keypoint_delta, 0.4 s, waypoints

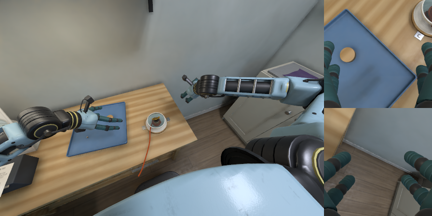R 157 442 449, -8 76 64, 64 -45 62, 66, tips 19 -41 126, 19 41 125, -19 41 125, -19 -41 126. L -249 423 261, 33 77 55, 85 1 -52, 112, tips 18 65 131, 19 -65 131, -19 -66 132, -19 66 131. Base. Camera 554, 0 80 60, 100 0 0

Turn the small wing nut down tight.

done
